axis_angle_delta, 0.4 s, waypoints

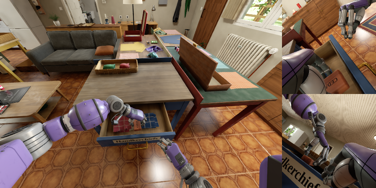R 322 -126 781, 71 35 -62, 55 27 79, 0, tips 15 42 124, 24 50 126, 6 51 125, -10 41 60. L 441 -10 787, 0 0 -100, 0 100 0, 39, tips 16 -17 125, 21 -72 125, 4 -71 125, -13 -71 122. Base. Head -5 45. Camera 162 -7 1330, 70 -6 -71, -9 -100 0

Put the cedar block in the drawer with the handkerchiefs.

right position: 0.0 0.0 0.0; thumb: 0.1 0.3 -0.1; index: 0.0 -0.1 -0.1; middle: 0.0 -0.1 0.0; ring: 0.0 0.0 0.0
left position: 0.0 -0.4 -4.4; gripper: 2.5; thumb: 0.0 -2.5 -0.5; index: -0.1 1.3 -0.3; middle: 0.0 1.0 -0.4; ring: 0.0 0.3 -0.1
head: 0.0 0.2
